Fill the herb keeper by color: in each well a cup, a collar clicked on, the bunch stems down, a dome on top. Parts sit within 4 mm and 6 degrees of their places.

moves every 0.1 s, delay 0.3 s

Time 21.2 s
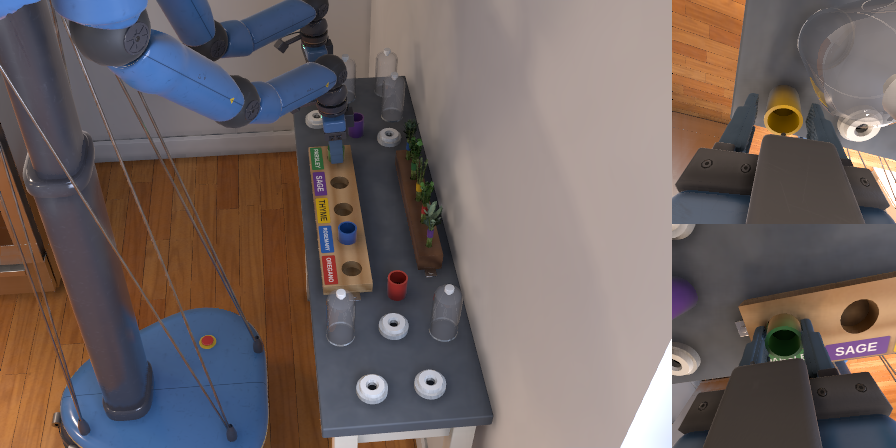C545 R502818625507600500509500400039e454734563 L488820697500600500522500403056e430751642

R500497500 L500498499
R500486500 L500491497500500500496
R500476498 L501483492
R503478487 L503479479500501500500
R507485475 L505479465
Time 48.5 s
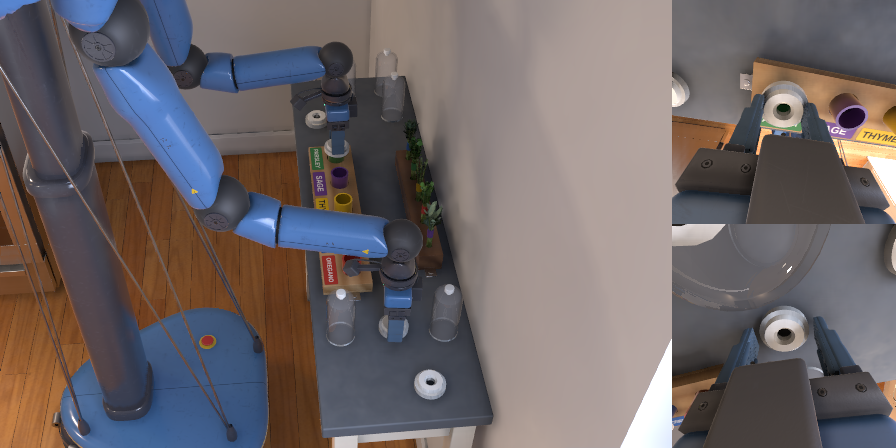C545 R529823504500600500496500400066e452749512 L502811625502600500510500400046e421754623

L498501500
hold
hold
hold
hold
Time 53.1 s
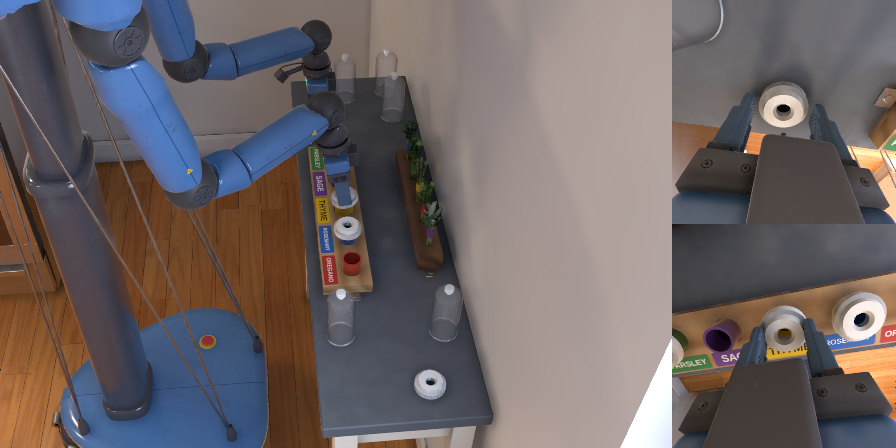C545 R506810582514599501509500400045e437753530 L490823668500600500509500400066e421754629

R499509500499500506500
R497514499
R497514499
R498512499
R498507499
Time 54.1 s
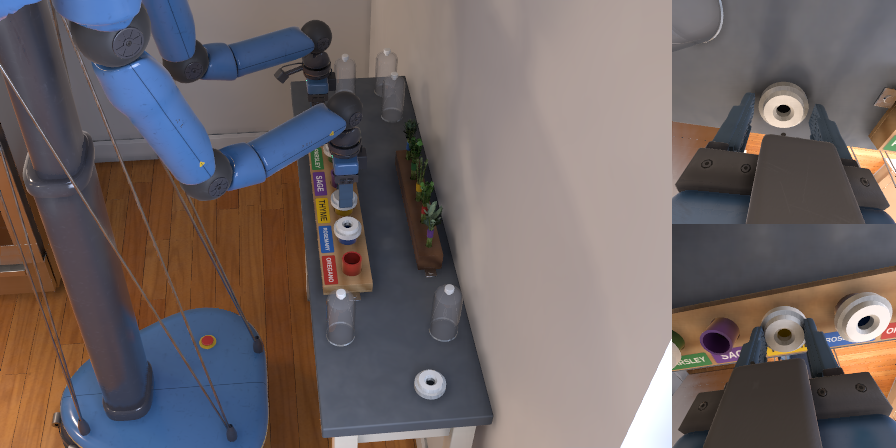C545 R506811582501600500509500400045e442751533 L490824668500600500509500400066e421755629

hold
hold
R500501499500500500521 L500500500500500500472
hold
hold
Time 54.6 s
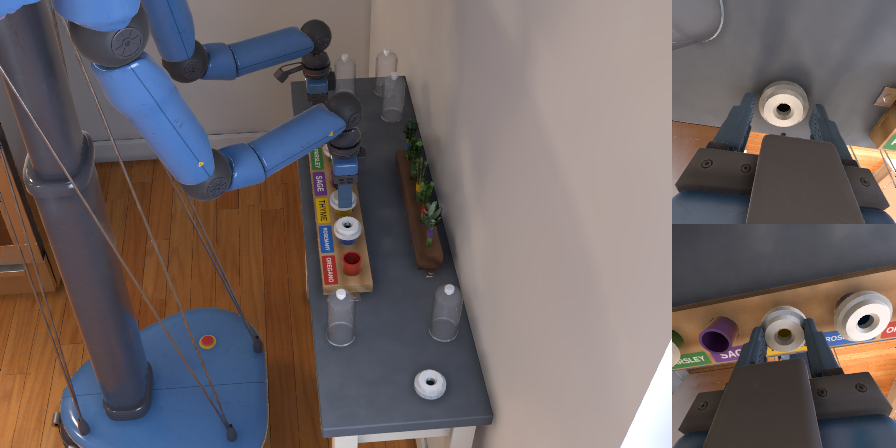C545 R506811582501600500509500400045e442751533 L490823668500600500509500400066e421755629

hold
hold
R500500500
hold
hold
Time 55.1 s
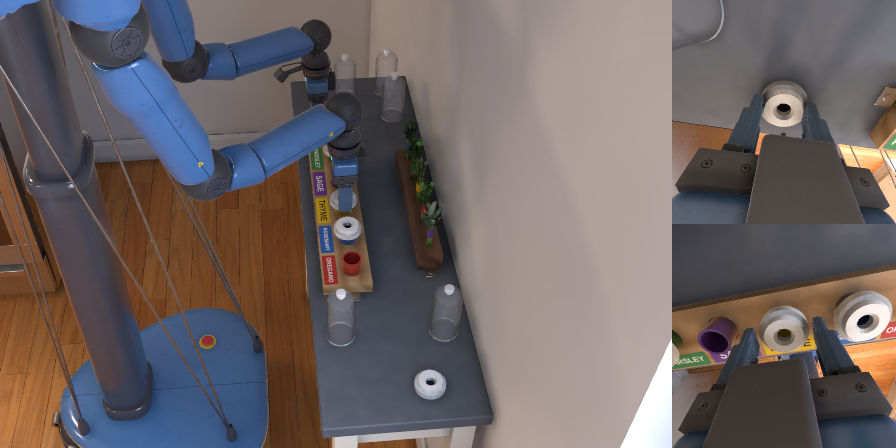C545 R505812581501600500509500400066e442751533 L490823668500600500509500400047e421755629

R500496500 L500495498
R500491500 L501486495
R502488495 L503478486
R504489486 L505473473500500499500
R508489475 L507472464500500497500
R512487464 L508474459500500497500
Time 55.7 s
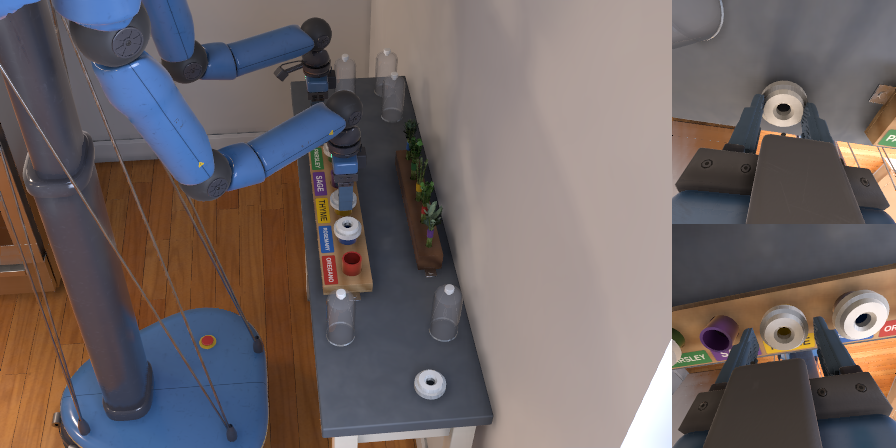C545 R506809581501600500509500400066e442751532 L490819666500600500509500400046e419755628

R514487457500500501500 L509478456500500496500
R515490454 L509482454500500495500
R517492453 L510487453500500495500
R517495453 L511493452500501495500
R516499453 L511497451499501495500
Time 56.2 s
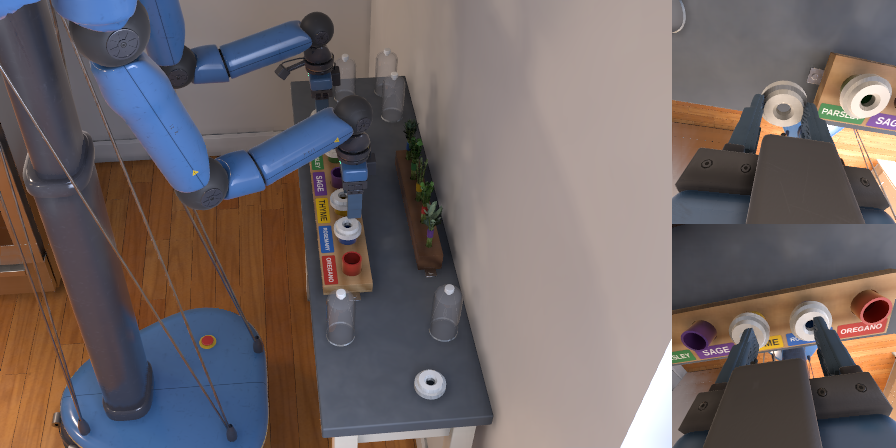C545 R512802563500600501509501400066e441752526 L494805645506600501509500400046e413755623

R516503452 L511500451499500496500
R516505452 L511502453500500497500
R517508453 L510503458500500497500
R517510454 L508503465
R516511454 L506504475
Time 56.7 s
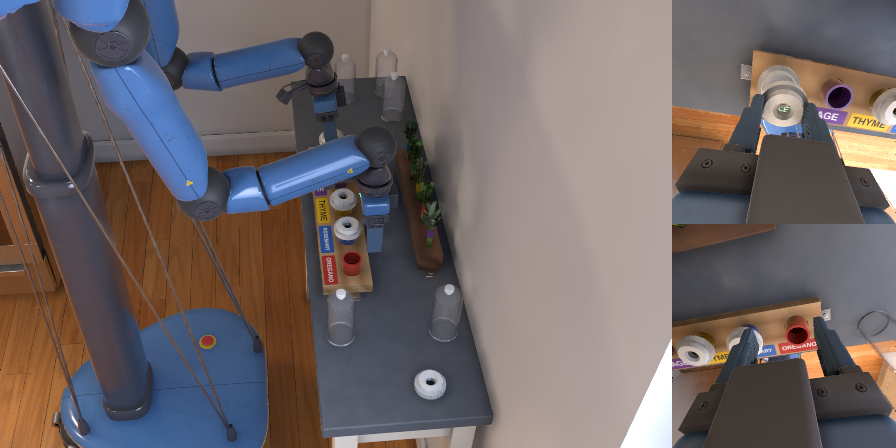C545 R521802537500600501509501400066e443752520 L500803618514599502509500400046e413755622

R517511454 L503503485
R517510454 L501501494
R516509454
R516507454
R517506454
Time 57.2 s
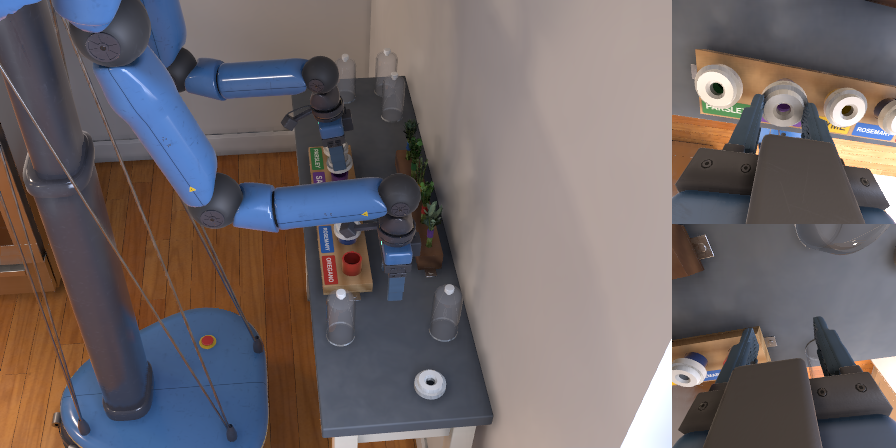C545 R530808510500600501509501400066e451749513 L503804603516599502509500400046e416755621

R517506453
R516506455
R515506460
R512506467
R508506476
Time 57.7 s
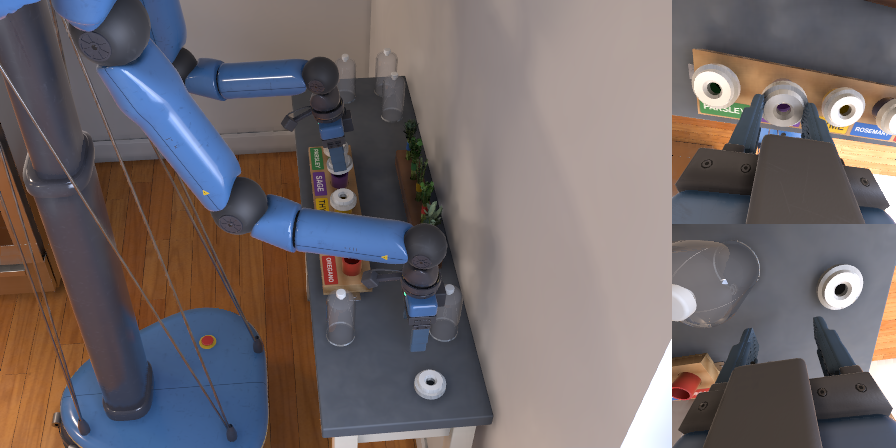C545 R539812484500600501509501400066e464743503 L503804603516599501509500400046e416755621

R505504485
R502501494
hold
hold
hold
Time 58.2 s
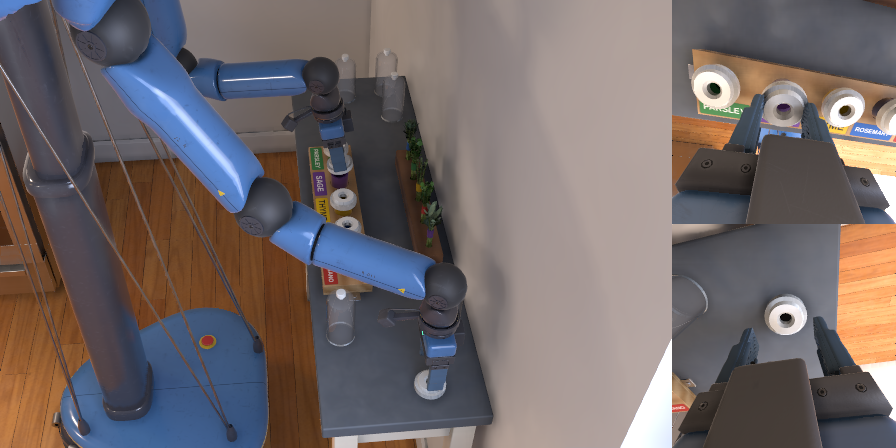C545 R544815470500600501509501400066e472736496 L503804603516599501509500400046e416755621

R500510501 L498505500
R501519501 L496511501
R501519501 L497512501
R500515500 L499509500
R500508500 L504505500
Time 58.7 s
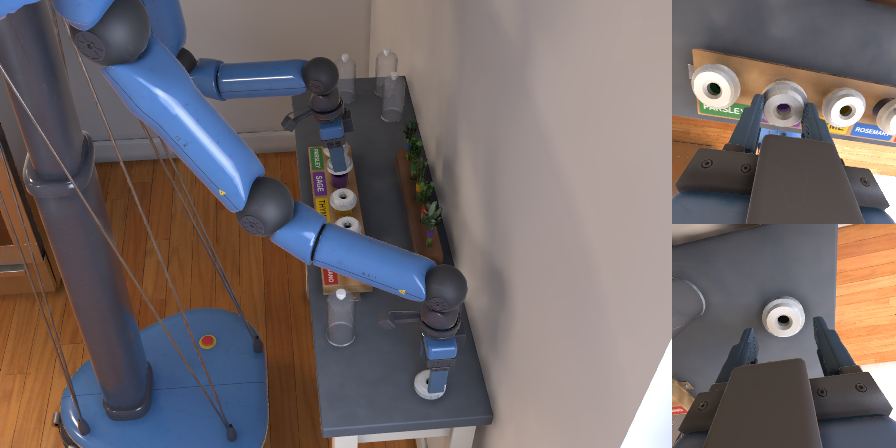C545 R544818470500600500509500400066e473735496 L502806603516599501509500400046e415755621

R500502500 L507502501
L506501501499500504500
L502502500499500508500
L500502500499500510500
L500504500499500510500
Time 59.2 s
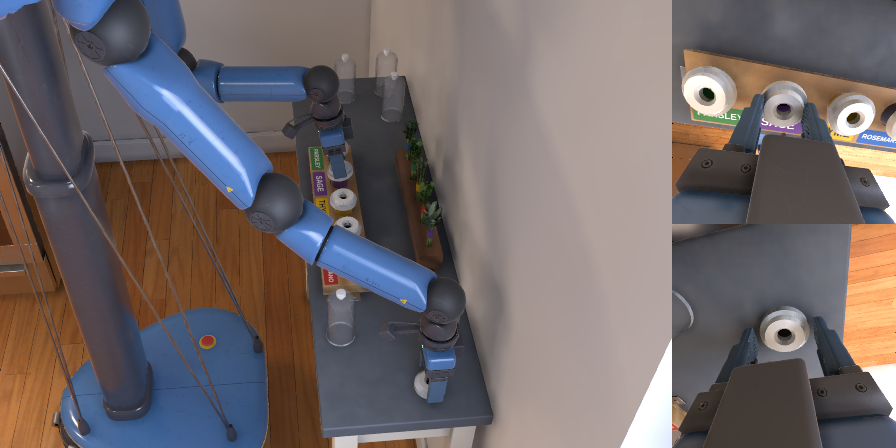C545 R545824471500600500509500400066e475733495 L504810604515599501509500400046e418755621

L499509500500500506500
L497514500
L497515500
hold
L499507500
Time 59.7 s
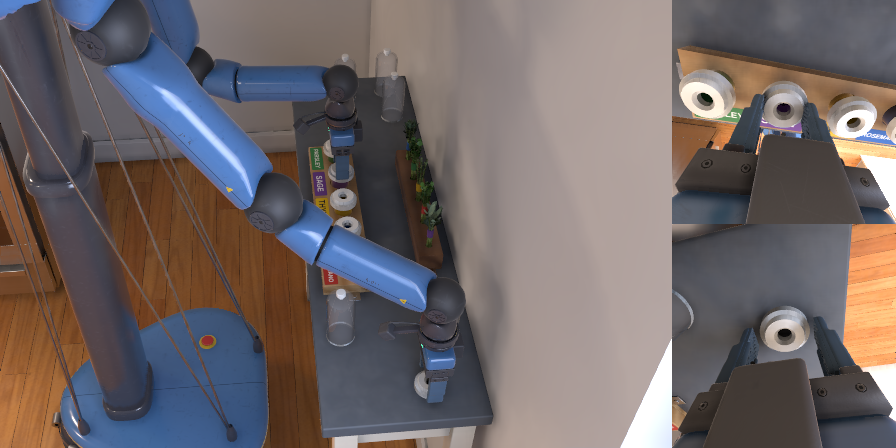C545 R544823471500600500509500400066e476733495 L504811604501600500509500400047e425754619

L499502500
L499501500
hold
hold
hold
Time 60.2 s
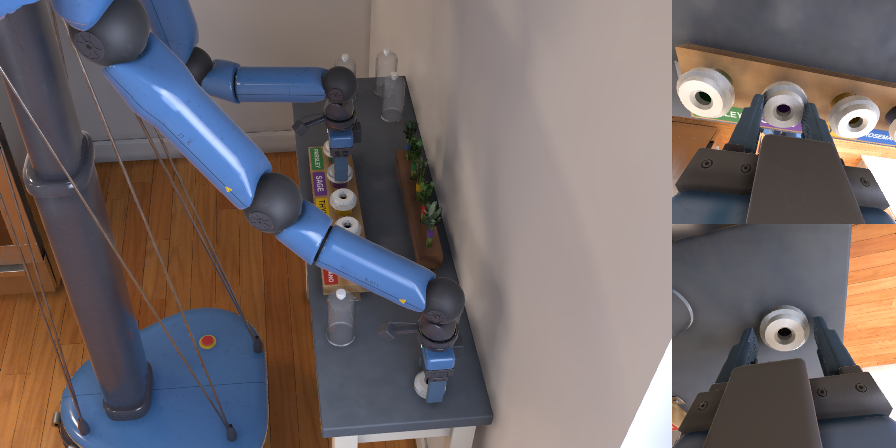C545 R545824471500600500509500400066e475733495 L504811604501600500509500400046e425754620

hold
R500500500500500500472 L500501500500500500520
R500500500
hold
hold
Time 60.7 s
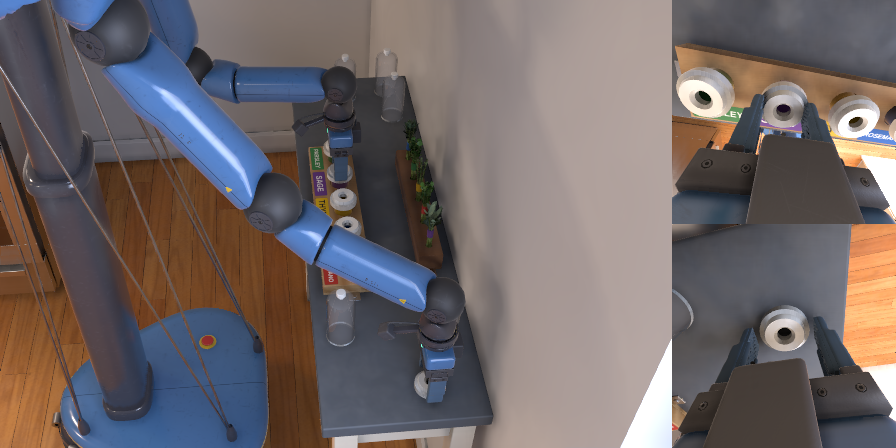C545 R544823471500600500509500400066e475733495 L503811604501600500509500400046e425754620

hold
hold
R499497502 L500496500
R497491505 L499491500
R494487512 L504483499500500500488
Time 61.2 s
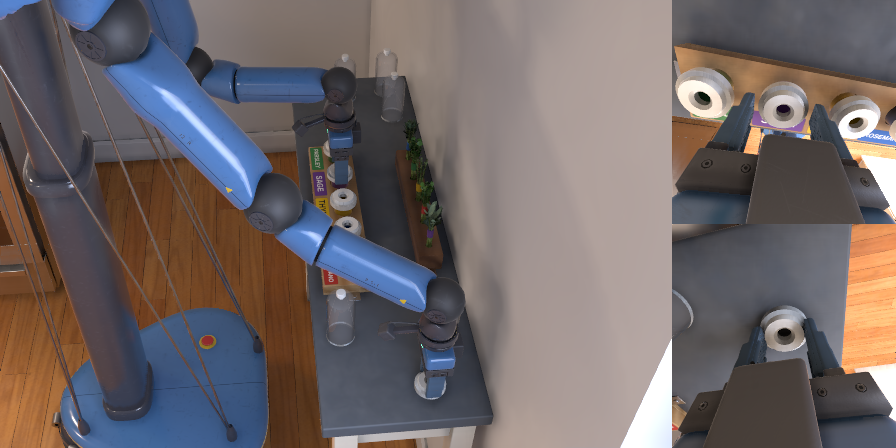C545 R544824471500600500509500400046e475733495 L503812604501600500509500400066e424754620

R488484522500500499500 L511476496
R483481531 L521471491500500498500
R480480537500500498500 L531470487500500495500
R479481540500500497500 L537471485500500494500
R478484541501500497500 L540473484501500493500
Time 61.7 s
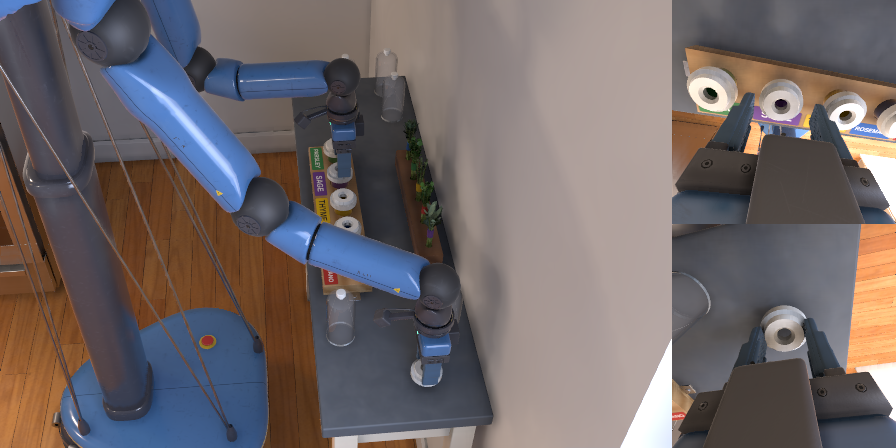C545 R541817478501600500509500400047e463743502 L507803602502600500509500400061e430753618

R478486542501500496500 L542477483501500492500
R477489543501500496500 L543480481501500493500
R477493544501500496500 L542483482500500494500
R477495545501500496500 L539488484500500495500
R477495545501500496500 L532493487500500496500
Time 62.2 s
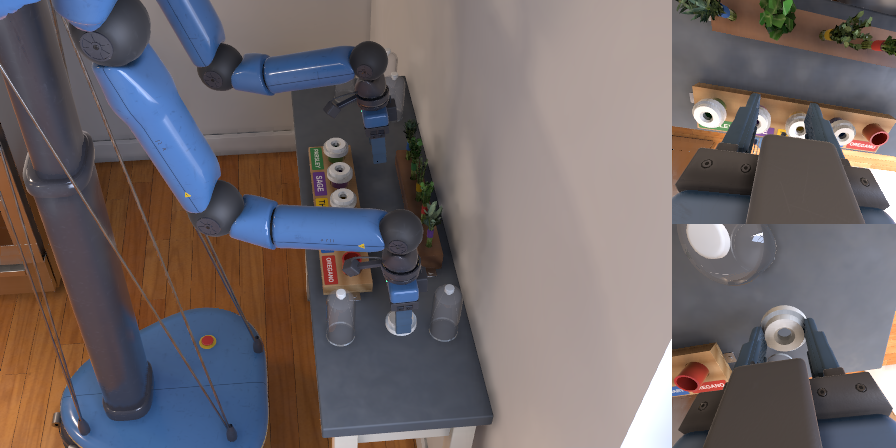C545 R529807500508600500509499400046e443752512 L529789593514599501509500400054e447747612

R476495544501500496500 L523497490
R477496541 L514499494
R480498538501500498500
R484500531
R488501523 L499500500
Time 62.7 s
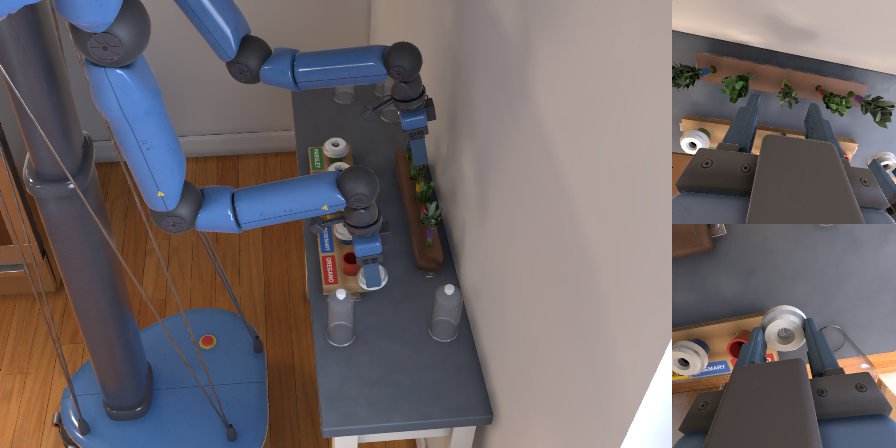C545 R516804525515599501509499400046e427755516 L546784586520598502509500400054e459739607

R493501514 L500500500
R497501505
hold
hold
R500500500
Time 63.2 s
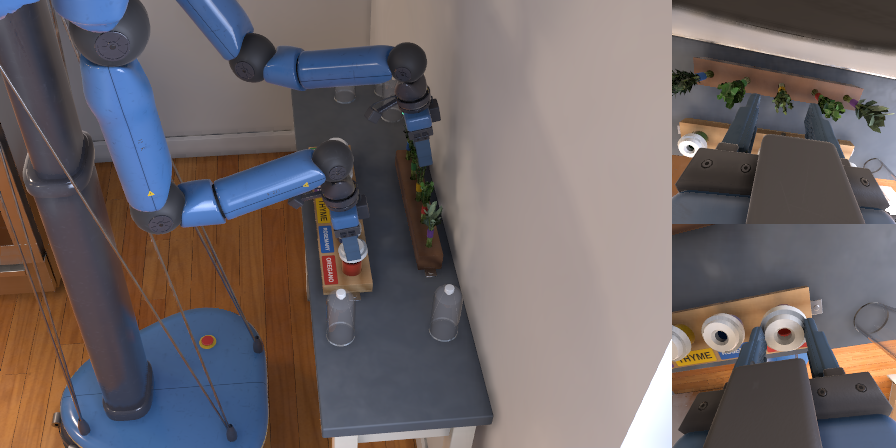C545 R509804538517599501509500400046e423755516 L547784585521598501509500400054e459739607

R499503500 L500505500
R497507500 L500513500
R496510500 L500519500
R497510500 L500523499
R501508500 L500521499
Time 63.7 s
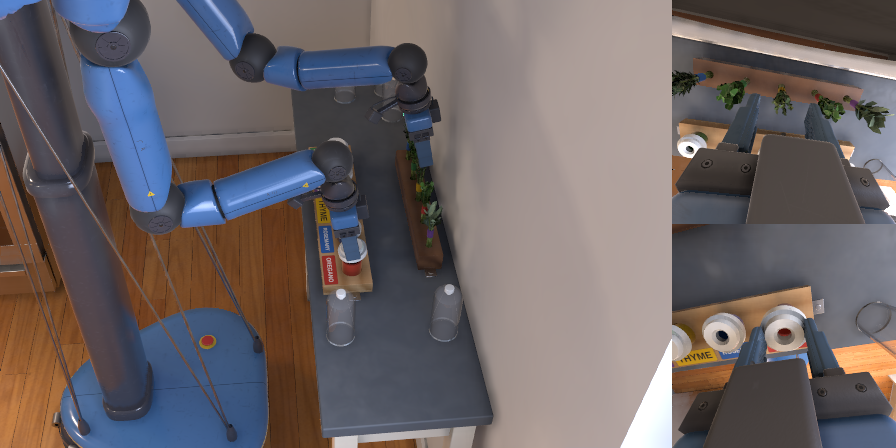C545 R509806538517599502509500400046e422755516 L547786585520598502509500400054e459739608

R507504500 L500516500
R508501501500500502500 L500510500
R503501501499500507500 L500505500
R501502500499500510500
R500503500499500511500
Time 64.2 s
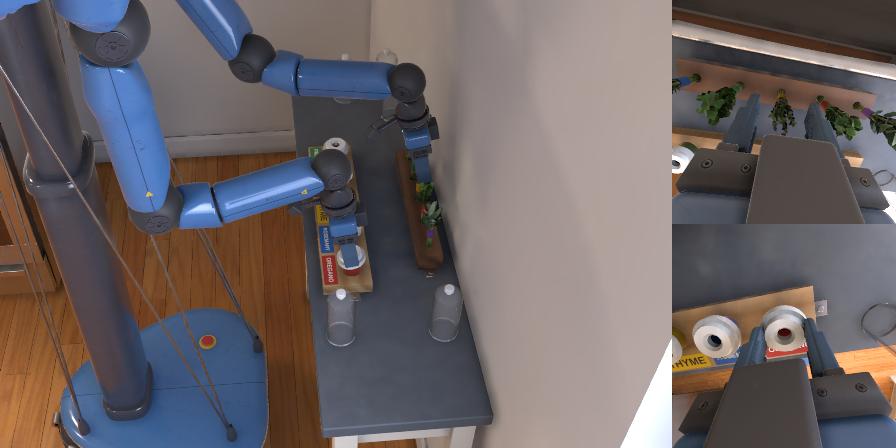C545 R510810538516599502509500400046e424755516 L547796585520598502509500400054e459740608

R499506500500500508500
R498512500
R497515500500499501500
hold
R499510500
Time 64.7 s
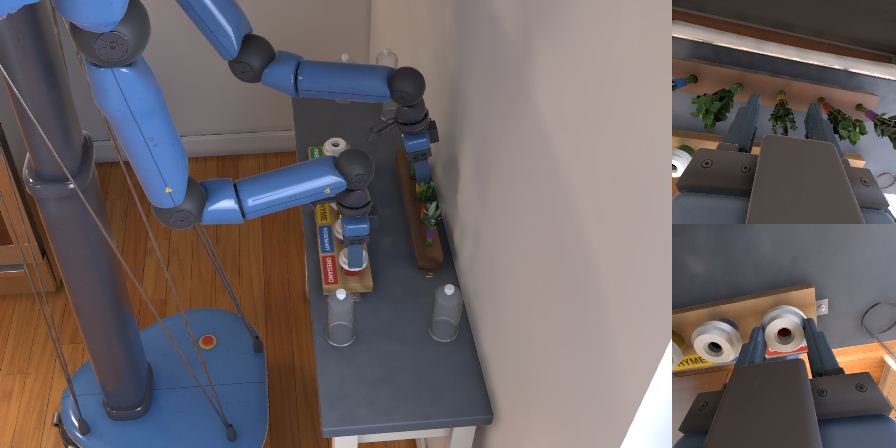C545 R510811538500600500508500400046e432754518 L547797585521598501509500400054e459739608

R499505500500500501500
R499502500
R499501500
hold
hold
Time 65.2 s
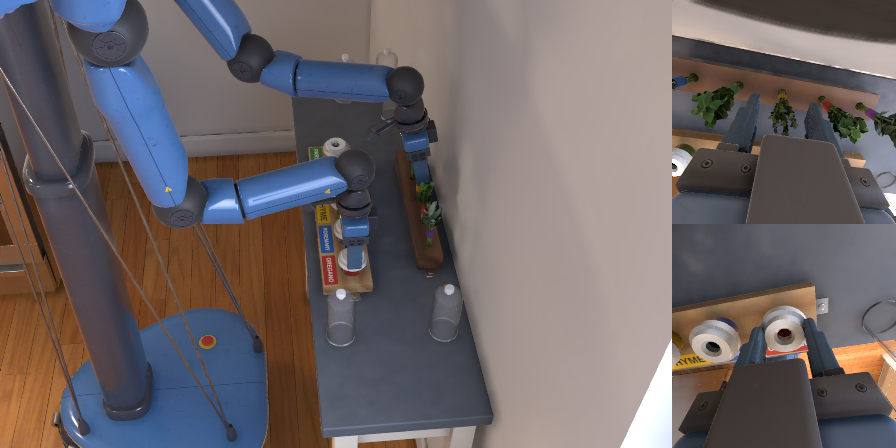C545 R510811538500600500509500400046e432754518 L547797585521598501509500400054e459740608

hold
R499501500500500500520 L500500500500500500477
hold
hold
hold
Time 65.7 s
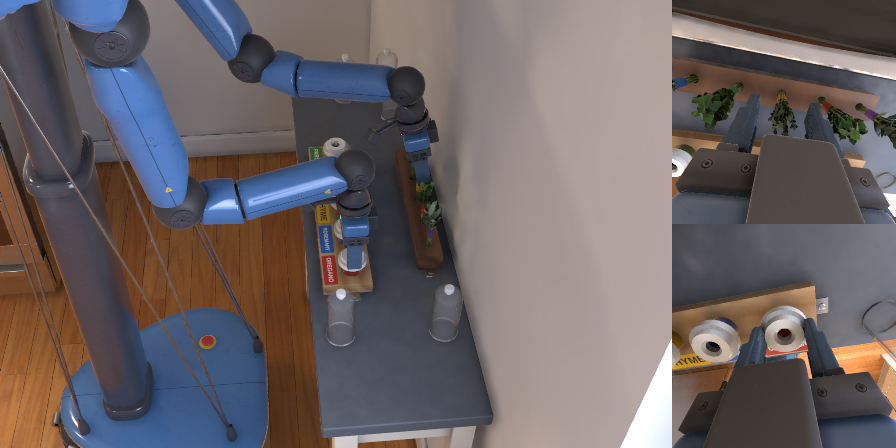C545 R510811538500600500509500400046e432754518 L547797585521598501509500400054e459740608

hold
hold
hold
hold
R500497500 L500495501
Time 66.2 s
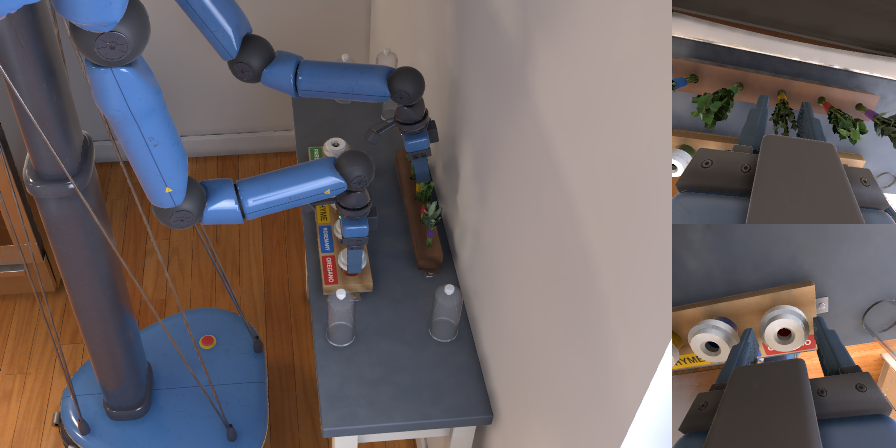C545 R509812538500600500509500400066e432754518 L547797585521598501509500400035e459740608

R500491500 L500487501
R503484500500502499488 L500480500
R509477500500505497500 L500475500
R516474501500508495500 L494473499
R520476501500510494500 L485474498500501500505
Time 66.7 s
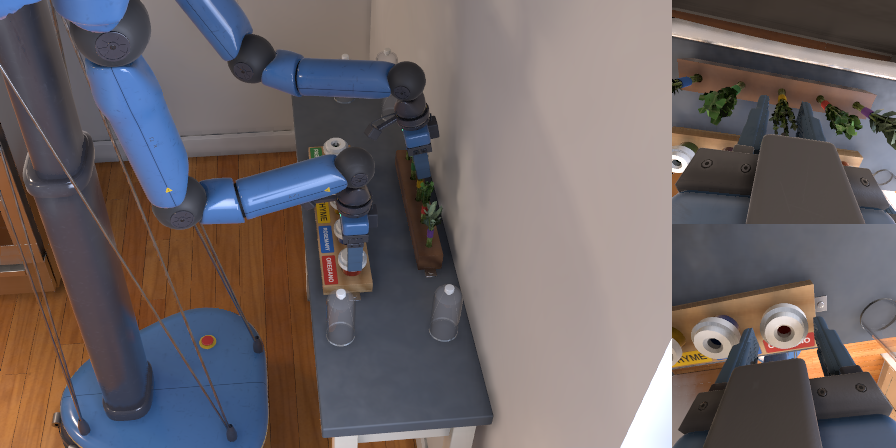C545 R510808538501600500508500400066e432754518 L547792585521598501509500400035e459740608

R521479500500511494500 L473476498500502500500
R522481500500511493500 L461478497500504500500
R520484500499509495500 L453484495501505500500
R516487500499505497500 L449492495501506501500
R511492500 L450498495500506501500
